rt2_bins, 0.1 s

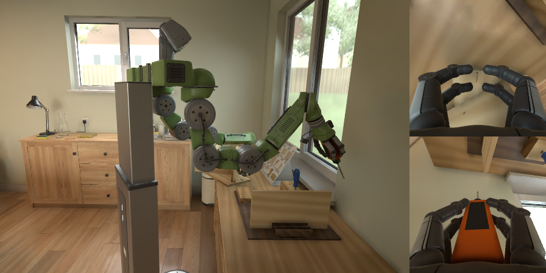R 589 -420 1102, 53 -19 -83, 34 94 1, 29, tips 19 -22 145, 18 23 144, -18 26 146, -18 -25 146. L 651 186 790, 0 3 -100, -99 -11 0, 16, tips 18 16 130, 18 -16 130, -18 -16 130, -18 16 130. Base. Camera -334 -966 1362, 49 85 -20, 87 -50 1

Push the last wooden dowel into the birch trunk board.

0 128 128 128 128 128 128 226 128 128 128 128 128 127 128 128 128 128 128 128 128 128 127 128 128 128 224 128 128 128 128 128 128 128 128 128 128 128 128 128 128 128
